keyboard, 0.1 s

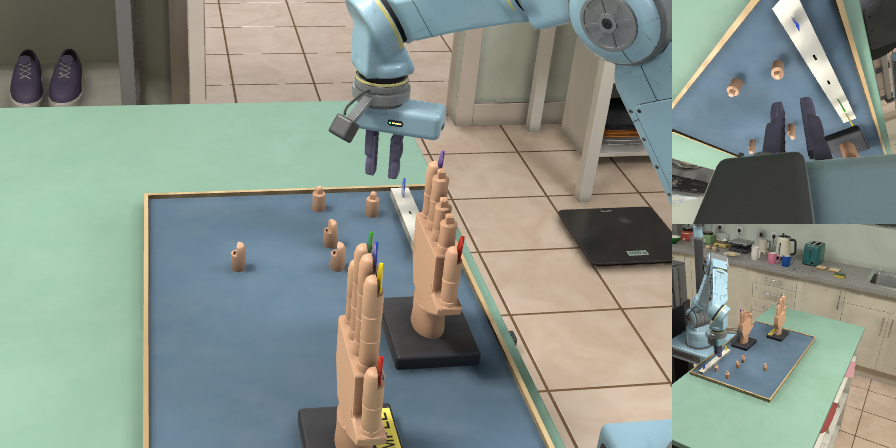R 77 597 1156, 1 100 -1, 96 -1 -28, 17. Camera 688, 2 51 86, 100 -5 0

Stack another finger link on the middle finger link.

> a1 f5 w5
